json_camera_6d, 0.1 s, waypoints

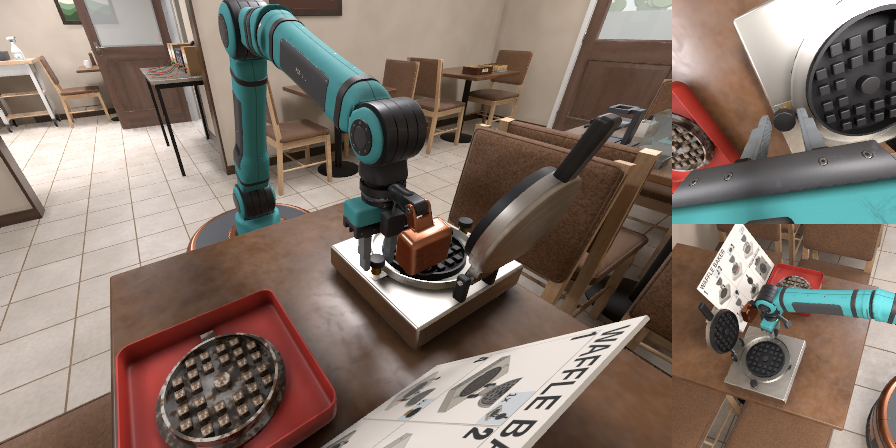R 72 61 545, 1 84 54, 91 -24 35, 37. Camera 1200, -2 -84 -54
{"arm": {"position": [0.072, 0.061, 0.545], "rotation": [-0.420, -0.489, 0.764, 0.908, -0.237, 0.346], "gripper": 0.037}}

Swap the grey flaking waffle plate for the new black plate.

{"arm": {"position": [0.073, 0.062, 0.545], "rotation": [-0.388, -0.497, 0.776, 0.922, -0.227, 0.315], "gripper": 0.020}}
